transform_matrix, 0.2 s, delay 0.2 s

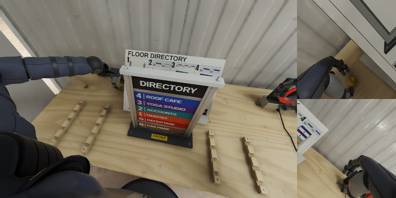R 526 -266 234, 41 -3 -91, 90 20 39, 24, tips 15 27 124, 24 66 125, 7 67 125, -10 40 67, -21 39 59. L 547 397 40, 0 0 -100, -100 5 0, 39, tips 15 -20 124, 24 -74 125, 6 -74 125, -10 -40 66, -22 -39 59. Base. Head 23 50. Camera 121 30 542, 59 25 -76, 39 -92 0
right matrix: -0.172 0.897 0.408 0.526 0.979 0.203 -0.034 -0.266 -0.113 0.393 -0.912 0.234; gripper: 0.024; thumb: 0.015 0.027 0.124; index: 0.024 0.066 0.125; middle: 0.007 0.067 0.125; ring: -0.010 0.040 0.067; little: -0.021 0.039 0.059
left matrix: -0.047 -0.999 0.001 0.547 -0.999 0.047 -0.002 0.397 0.002 -0.001 -1.000 0.040; gripper: 0.039; thumb: 0.015 -0.020 0.124; index: 0.024 -0.074 0.125; middle: 0.006 -0.074 0.125; ring: -0.010 -0.040 0.066; little: -0.022 -0.039 0.059
base: 0.000 0.000 0.000
head: 0.402 0.868

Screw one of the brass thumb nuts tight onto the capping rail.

right ring: -0.010 0.039 0.066
left matrix: -0.047 -0.999 0.002 0.547 -0.999 0.047 -0.002 0.397 0.002 -0.002 -1.000 0.019; little: -0.021 -0.039 0.059
